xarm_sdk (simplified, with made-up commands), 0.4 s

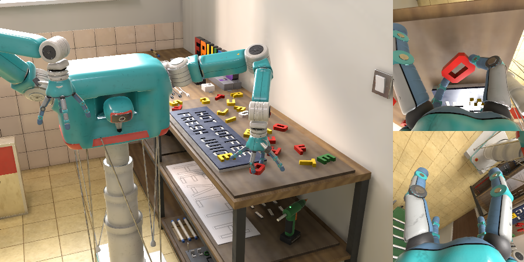R 359 -217 323, 0 0 -100, 0 100 0, 126, tips 0 -73 123, 72 0 123, 0 72 123, -72 0 123. L 440 424 58, 1 0 -100, 63 -78 1, 55, tips 0 33 123, 95 0 109, 0 -35 123, -100 0 105. Base. Camera 1734 -312 844, -85 33 -40, 37 93 -2
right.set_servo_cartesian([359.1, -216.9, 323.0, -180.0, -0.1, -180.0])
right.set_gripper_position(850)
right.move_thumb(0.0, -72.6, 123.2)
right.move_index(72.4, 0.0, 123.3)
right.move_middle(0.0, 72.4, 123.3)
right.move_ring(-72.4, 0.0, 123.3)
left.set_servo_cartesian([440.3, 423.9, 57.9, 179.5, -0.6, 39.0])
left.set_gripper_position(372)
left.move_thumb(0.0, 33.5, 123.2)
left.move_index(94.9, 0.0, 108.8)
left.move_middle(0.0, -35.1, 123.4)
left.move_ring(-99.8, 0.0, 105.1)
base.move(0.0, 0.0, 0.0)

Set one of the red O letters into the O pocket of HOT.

right.set_servo_cartesian([359.1, -217.1, 323.1, -180.0, 0.0, -180.0])
left.set_servo_cartesian([440.2, 424.0, 72.0, 179.6, -0.5, 39.0])
left.set_gripper_position(271)
left.move_thumb(0.0, 23.3, 120.4)
left.move_index(98.0, 0.0, 105.8)
left.move_middle(0.0, -20.8, 120.1)
left.move_ring(-100.0, 0.0, 104.8)
